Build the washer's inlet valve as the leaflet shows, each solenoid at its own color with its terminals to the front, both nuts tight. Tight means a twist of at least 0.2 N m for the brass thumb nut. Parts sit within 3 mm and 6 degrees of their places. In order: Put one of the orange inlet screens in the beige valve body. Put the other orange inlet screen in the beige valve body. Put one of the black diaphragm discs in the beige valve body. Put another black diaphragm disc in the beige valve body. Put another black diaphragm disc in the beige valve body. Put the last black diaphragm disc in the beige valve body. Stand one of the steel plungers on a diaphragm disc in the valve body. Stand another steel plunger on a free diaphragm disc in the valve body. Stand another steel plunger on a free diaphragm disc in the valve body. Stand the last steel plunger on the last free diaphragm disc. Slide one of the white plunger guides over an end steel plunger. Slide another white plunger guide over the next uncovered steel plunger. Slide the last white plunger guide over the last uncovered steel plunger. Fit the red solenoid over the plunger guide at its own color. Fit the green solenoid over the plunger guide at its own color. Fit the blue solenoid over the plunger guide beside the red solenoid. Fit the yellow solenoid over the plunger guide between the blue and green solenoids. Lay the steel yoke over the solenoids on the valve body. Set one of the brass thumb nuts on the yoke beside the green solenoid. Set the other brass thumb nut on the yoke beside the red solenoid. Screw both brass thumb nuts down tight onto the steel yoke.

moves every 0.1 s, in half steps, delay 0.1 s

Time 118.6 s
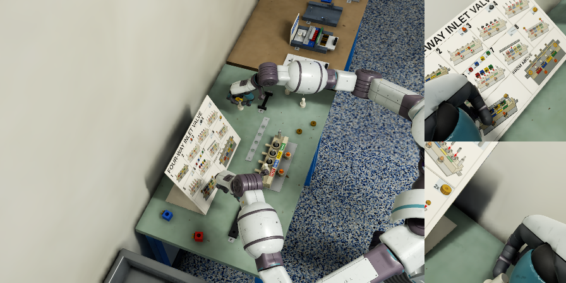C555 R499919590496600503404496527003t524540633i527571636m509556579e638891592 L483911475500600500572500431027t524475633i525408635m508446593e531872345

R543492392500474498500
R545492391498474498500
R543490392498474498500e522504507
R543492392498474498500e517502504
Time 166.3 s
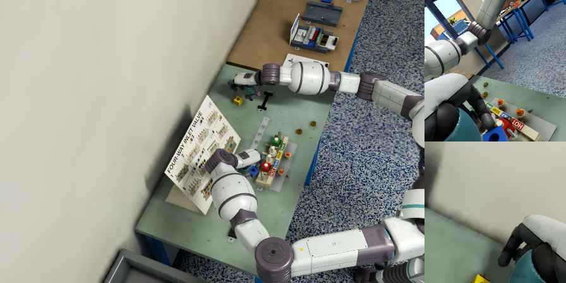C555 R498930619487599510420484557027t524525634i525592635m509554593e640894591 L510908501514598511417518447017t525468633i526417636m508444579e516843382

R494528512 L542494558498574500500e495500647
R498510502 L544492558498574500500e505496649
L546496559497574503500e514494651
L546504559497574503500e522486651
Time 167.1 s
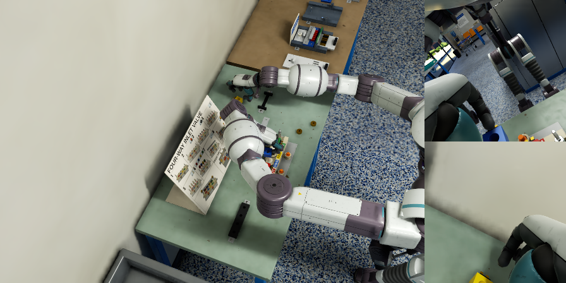C555 R497934621486599510420483557027t524525634i525592635m509554593e640896590 L528911523518598495408518535017t525468633i526417636m508444579e522844435

L506528507e509510521
L500518500
hold
hold
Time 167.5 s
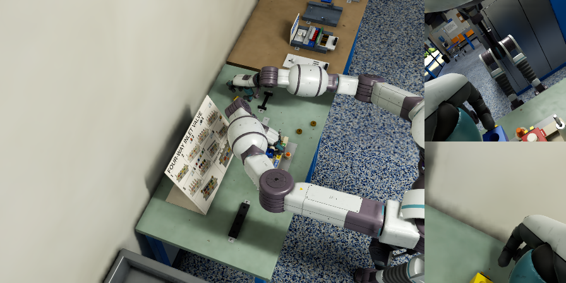C555 R497934620486598510420483557027t524525634i525592635m509554593e640895590 L528915524516599494409517538017t525468633i526417636m508444579e523845438

L502500500500500500500
hold
hold
R498504498 L498502502496502501500
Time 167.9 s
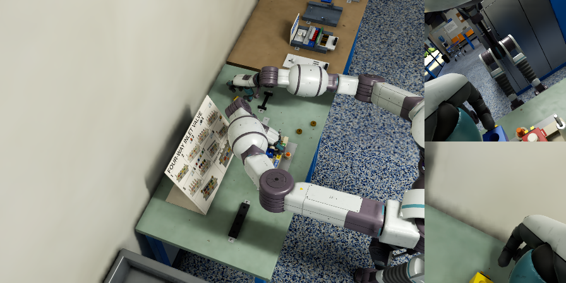C555 R497934621486599510420483557027t524525634i525592635m509554593e640896590 L528915524516598494409517538017t525468633i526417636m508444579e523845438

R495510497 L501502504490504502500
R491516496500502502500 L503504505487504505500
R491520496 L501504506485504506500
R491520496 L501506506485506506500
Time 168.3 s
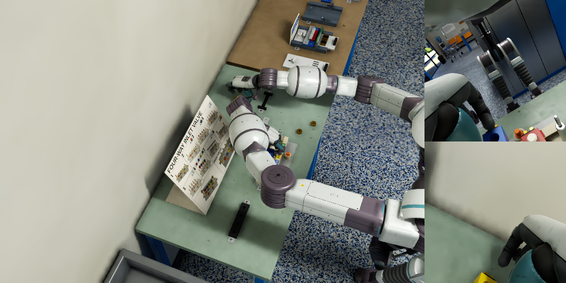C555 R496937620485598511421482558027t524525634i525592635m509554593e639897588 L528915524513598485410518539017t525468633i526417636m508444579e526845443

R493520497 L501506504487506505500
R496518499 L501504504491504504500
R500516500t500502499i500499500 L500502500
R500508498t500506499i500496500 L502504500
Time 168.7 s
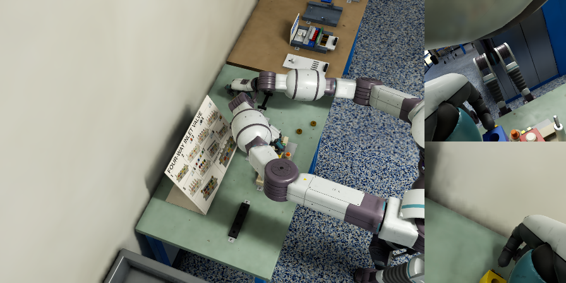C555 R495941620486598511421482558027t524525634i525591635m509554593e638898587 L528916525510597478410519540017t525468633i526417636m508444579e528846449

R500504498 L500504498t499496498
Rt500504500i501495500 L500504500
Ri501496500 L500506500
Ri501496500 L500512502
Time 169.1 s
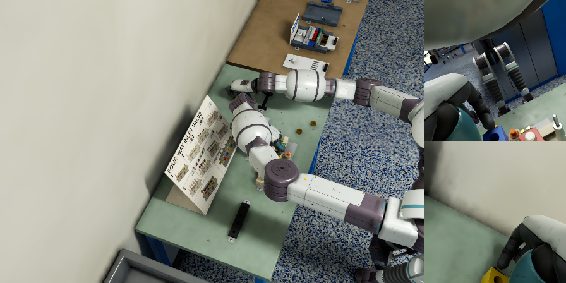C555 R495941619485598511421482558019t524531633i526586635m509554593e638899587 L528917524510597478410519540017t525468633i526417636m508444579e528846448

Rt500502500i500496500 L500516500e501504506
Rt500503500i500496500 L500522500e503506505
R500500500t500499500i499500500 L500524500e503510505
Rt500501499i500499499m500500499 L500526500e503516505
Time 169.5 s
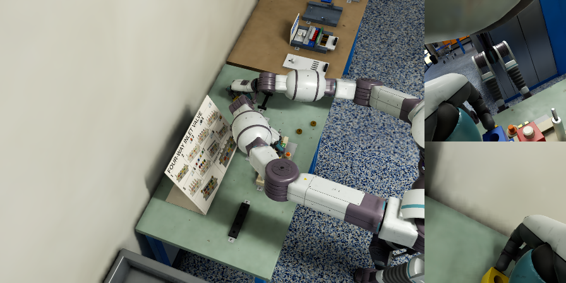C555 R495941619485598511421482558017t524532634i526583635m509554593e638899587 L528922525510597478410519540017t525468633i526417636m508444579e529848449

Rt500503499i500497499m500500496 L500526498e503514503
Rt501505499i501495499 L500520500e503510503
Rm500500496 L500514500e501506504
Rt500506498i501494498m500500496 L500508500
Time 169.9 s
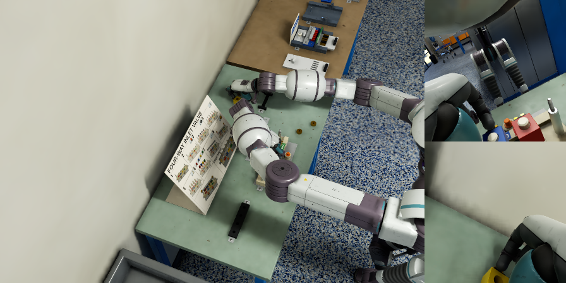C555 R495941619485598511421482558017t524532633i526583635m509554589e638899587 L528926524510597478410519540017t525468633i526417636m508444579e529850450

Rm500500496 L500506500
Rm500500496
Rm500500496
hold
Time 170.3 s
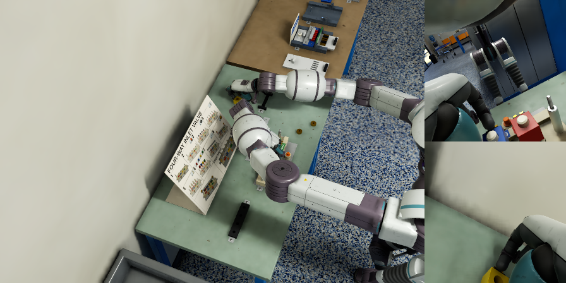C555 R495941619485598511421482558016t524532633i526583635m509554584e638899587 L528926524510597478410518540017t525468633i526417636m508444579e529851450

Rm500500496
Lt500497499i501506498
L500500500t500499499i500502499
Rm500502498 Lt500501500i500499500
hold
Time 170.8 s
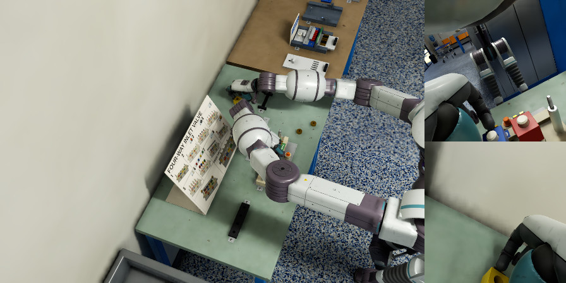C555 R495941619485598511421482558017t524532633i526583635m509555579e638899587 L528926524510597478410518540017t525468633i526416636m508444579e529851450

Lt500502500i500499500
Li500498500
Lt500503500i499496500m500500501
Lt500504500i499495500m500501507
L500498500m500500507
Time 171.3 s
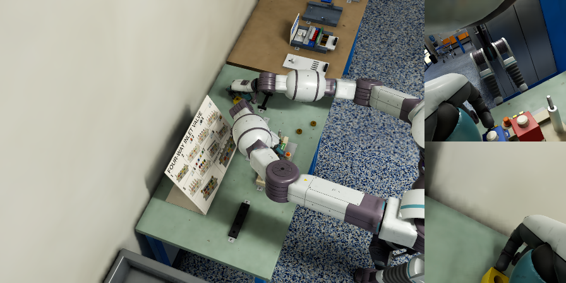C555 R495941619485598511421482558017t524532633i526583635m509556578e638899587 L528926524510597478410518540023t525472633i525412636m508445581e529851450

L500486500m500500507
L500472500m500500507
L505462495500494500500m500501506
L513460487502484502500
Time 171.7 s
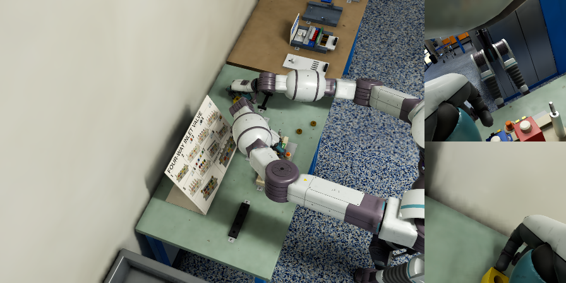C555 R495941619485598511421482558017t524532633i526583635m509556578e638899587 L529922524510597478410518539025t525473633i525411636m508445591e528848448

L522466472505468503500m500500502e462472414
L534472459509454504500e452472382
L544480449510440506500e451476351
L551482443510434508500e458478335
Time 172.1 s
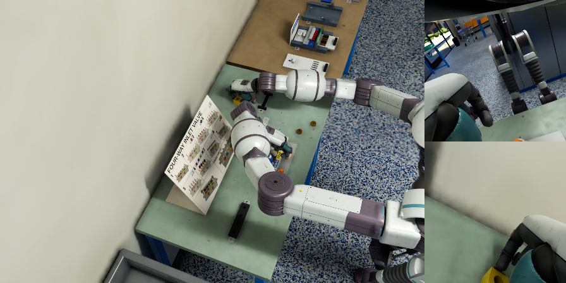C555 R495941619485598511421482558017t524532633i526583635m509556578e638899587 L536916517511598486401512511025t525473633i525410636m508445593e519843426

L554482442510432508500e470476333
L557486444510430508500e483474336
L557488444509430510500e493466346
L559490443507432511500e503456362
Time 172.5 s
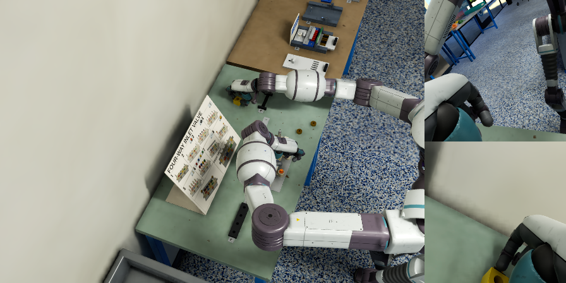C555 R495941619485598511421482558017t524532633i526583635m509556578e638899587 L547913506506600496407504464025t525473633i525410636m508445593e515836394

L556490448506438509500e510452383
L549490456504448507500e513448413
L541494464503466503500e511460442
L531496472502482502500
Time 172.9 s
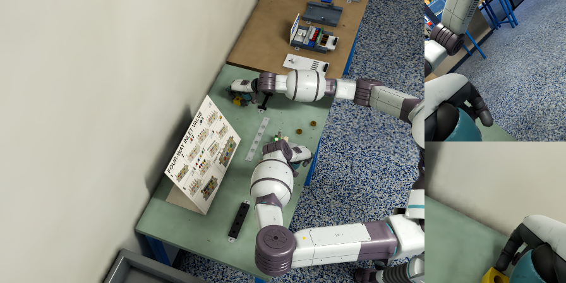C555 R495941619485598511421482558017t524532633i526583635m509556578e638899587 L557912496500600500426500433025t525473633i525410636m508445593e517825376

L515498486
L505500495
hold
hold
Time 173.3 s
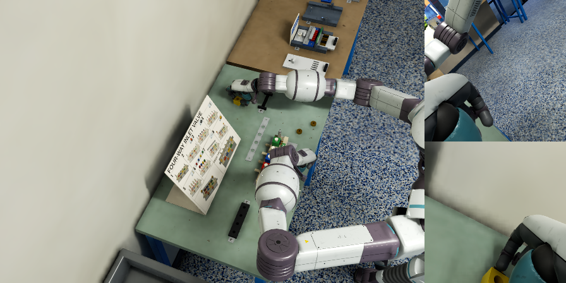C555 R495941619485598511421482558017t524532633i526583635m509556578e638899587 L559911494500600500428500431025t525473633i525410636m508445593e518824373

hold
hold
hold
L500502502
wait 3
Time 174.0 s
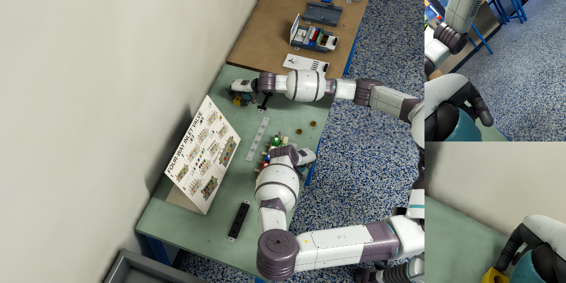C555 R495941619485598511421482558017t524532633i526583635m509556578e638899587 L559912495500600500428500431025t525473633i525410636m508445593e518824374

R502486498
R504470491500494500500
R512460473500478500500
R523462456500462498500e542472531
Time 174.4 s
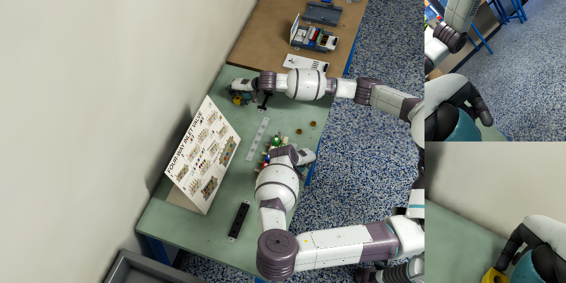C555 R495936617485598510417482553017t524532633i526583635m509556578e640897589 L559912495500600500428500431025t525473633i525410636m508445593e518824373

R527468449500444498500
R527472447500432500500
R527480447498428500500 L500500500
R526484445498428498500
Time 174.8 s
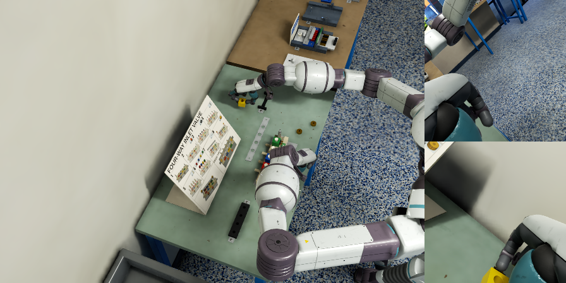C555 R501930605482598504402482512017t524532633i526583635m509556578e649891596 L559912495500600500428500431025t525473633i525410636m508445593e518824373

R524484445498426498500
R524482445498426498500
R524482445496426499500
R524484443496426499500
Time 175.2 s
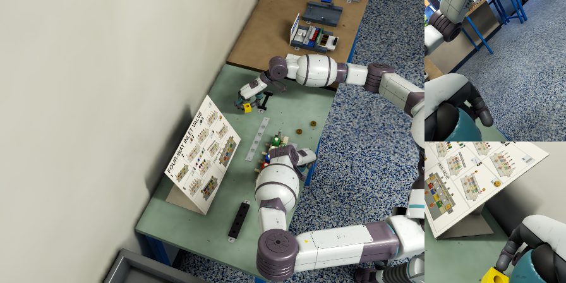C555 R506927593483598495409482462017t524532633i526583635m509556578e649888597 L559912495500600500428500431025t525473633i525410636m508445593e518824373

R524484443498426498500
R522484444498428498500
R521482442498428498500
R521484442499426496500
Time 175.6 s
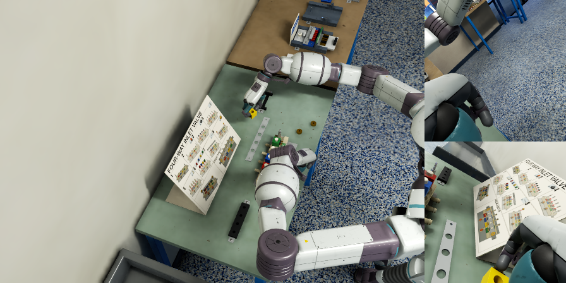C555 R511924581487598487439481423017t524532633i526583635m509556578e640888594 L559912495500600500428500431025t525473633i525410636m508445593e518824373

R522482444499426496500
R521484442499426496500e427478476
R523484441499426496500e428476473
R521482442500426498500e427476469
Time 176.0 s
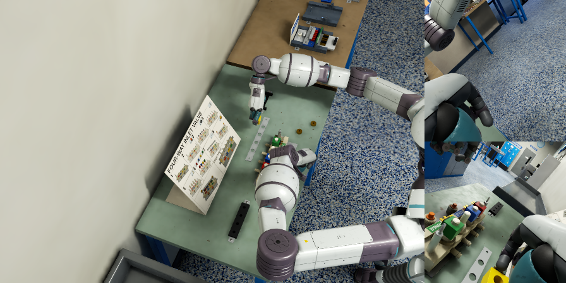C555 R516920569495598482486482403017t524532633i526583635m509556578e626884590 L559912495500600500428500431025t525473633i525410636m508445593e518824374

R521482442500426498500e429476469
R521484440501426496500e435460478
R523484439501428496500e440440487
R523482441502428498500e444428490
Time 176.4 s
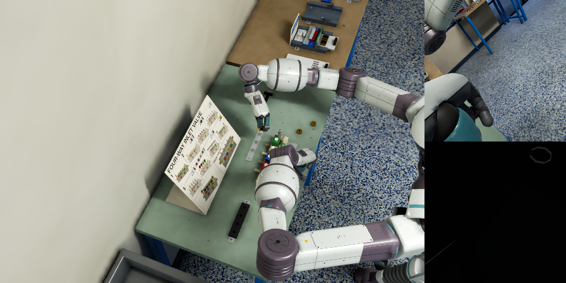C555 R521917557505598483536482409017t524532633i526583635m509556578e614877586 L559912495500600500428500431025t525473633i525410636m508445593e518824373

R523480441500426498500e445426486
R523484439502426498500e445420486
R523484437502428498500e445404486
R523486437502432498500e449396483
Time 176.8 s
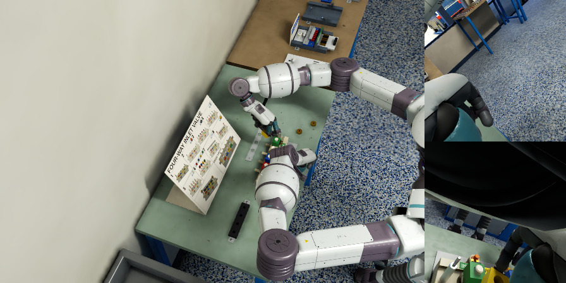C555 R527914545512598488577483438017t524532633i526583635m509556578e603860583 L559912495500600500428500431025t525473633i525410636m508445593e518824374

R525492439499446496500e459410481
R526500443499464496500e472434484
R518512463500480498500e483460489
R508518482e490480494
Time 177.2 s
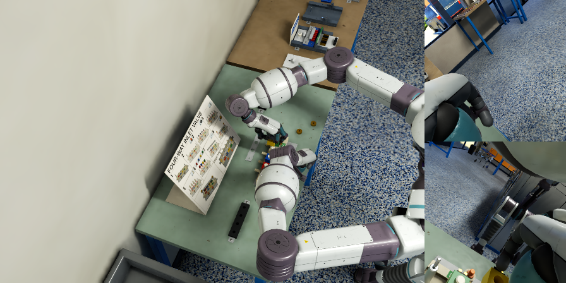C555 R531914534516598492591482463017t524532633i526583635m509556578e597845580 L559912494500600500428500431025t525473633i525410636m508445593e518824374

R503514495
hold
hold
hold
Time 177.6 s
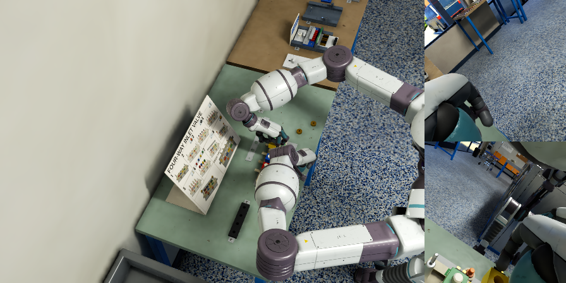C555 R532916533517598492591481463017t524532633i526583635m509556578e597845580 L559912495500600500428500431025t525473633i525410636m508445593e518824373

R502502498504500499500e495492495
R502506500507500496500e490484490
R500506500e490480490
R500508500e493484495
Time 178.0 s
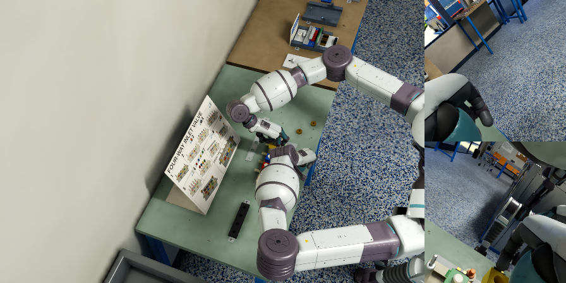C555 R532917533518598495591481463017t524532633i526583635m509556578e595842579 L559912495500600500428500431025t525473633i525410636m508445593e518824374

R500506500
R500508500
R498504500
R500506500
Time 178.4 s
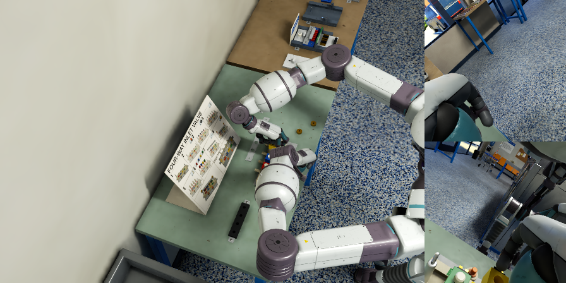C555 R532918533518598495591481463017t524532633i526583635m509556578e595842578 L559911495500600500428500431025t525473633i525410636m508445593e518824373

R500512500
R500518500
R500522498
R500526500
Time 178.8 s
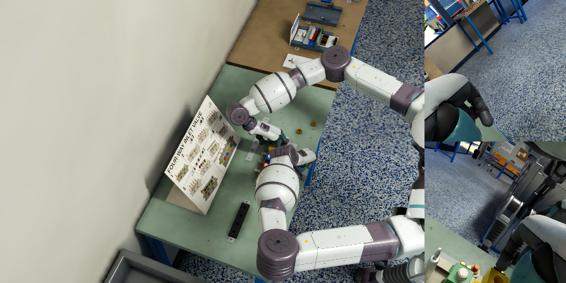C555 R532921533518598495591481463017t524532633i526583635m509556578e594844578 L559912495500600500428500431025t525473633i525410636m508445593e518824373

R500526500
R500524500e497506497
R500518500
R500512500
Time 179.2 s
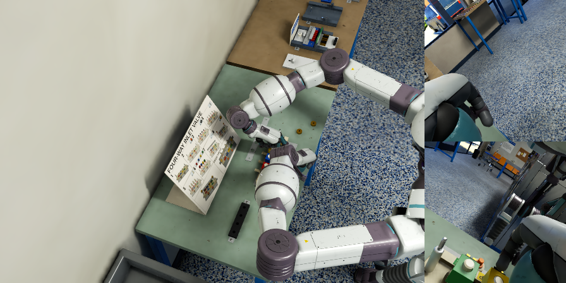C555 R532926533518598495591481463017t524532633i526583635m509556578e594846578 L559912495500600500428500431025t525473633i525410636m508445593e518824373

R500510500
R500506500
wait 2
Rt500503500i500496499
R500500500t500500501i500499500
Rt500499500i500501500
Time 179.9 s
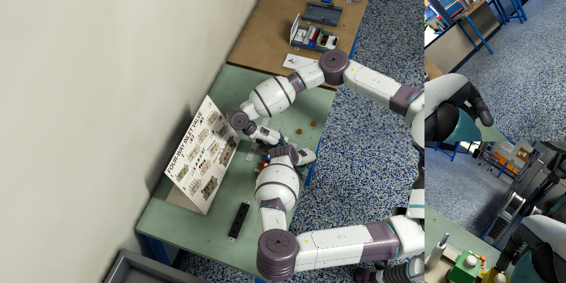C555 R532927533518598495591481463017t524532634i526583635m509556578e594847577 L559912495500600500428500431025t525473633i525410636m508445593e518824373

R500500500
Rt500498500i500502500
Rt500498500i500502500
Rt500495500i499505500m500499505
R500496500m500499507
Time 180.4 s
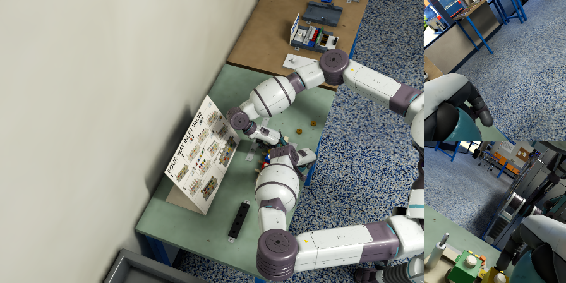C555 R532927533518598495591481463021t524530634i525585635m509556578e594847577 L559912495500600500428500431025t525473633i525410636m508445593e518824373

R500484500t500498500m500500507
R500470502t500503500i500498500m500499510
R498466509500512502500t501503499i501497499
R496468517500530502500t500501500i500498500e524484523 L500500500
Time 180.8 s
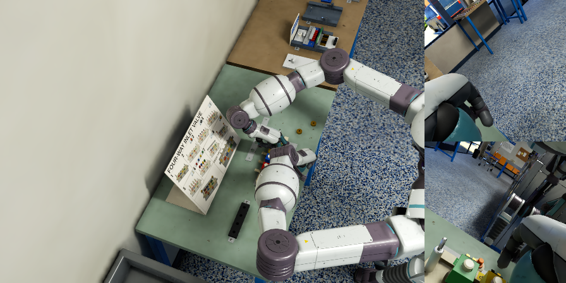C555 R532923533518598495591481462023t524528634i525588635m509554590e595845579 L559912495500600500428500431025t525473633i525410636m508445593e518824373

R493480524500548502500t500500499i500499500e536490533
R493490530501558504500t500502499i500497499m500500499e546496541
R493502530501566504500t500499500i500499500m500500501e558506548
R491502531501570504500t500500501i500501500e567504550
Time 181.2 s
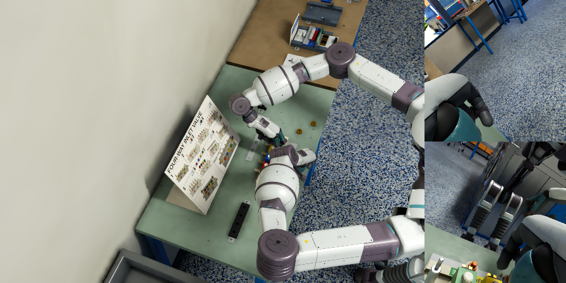C555 R530920538514599491572484433019t524530632i525585635m509554592e604843586 L559912495500600500428500431025t525473633i525410636m508445593e518824373

R493504530501572504500e571504551
R491502531501572504500e577502550
R492506528501572504500e581502547
R492506528501572504500e582498545
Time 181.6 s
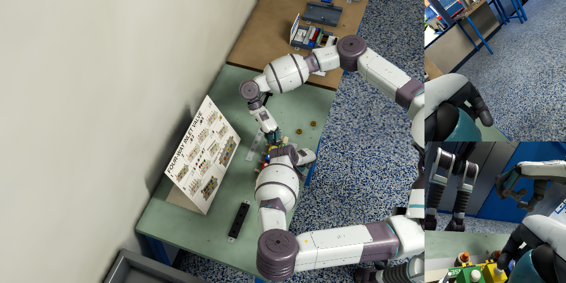C555 R528921544507599488531486406021t524530634i525587635m509554593e618844596 L559912495500600500428500431025t525473633i525410636m508445593e518824373

R492508528501572504500e584494542
R492510528503572503500e581494539
R492508527503572503500e577490534
R492506527503572503500e572484529
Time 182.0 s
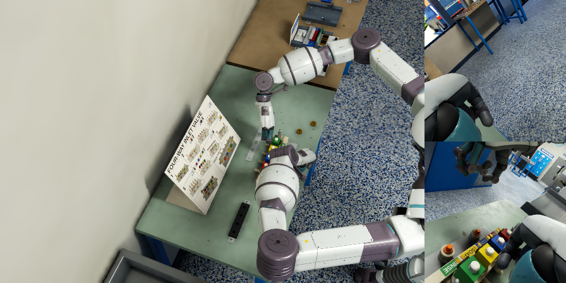C555 R526922550500599489480489403021t524530634i525587635m509554593e634842604 L559912495500600500428500431025t525473633i525410636m508445593e518824373

R492510527502572502500e567478524
R491512525502570502500e555472518
R491512523502568502500e542462513
R493512522502566502500e526448506
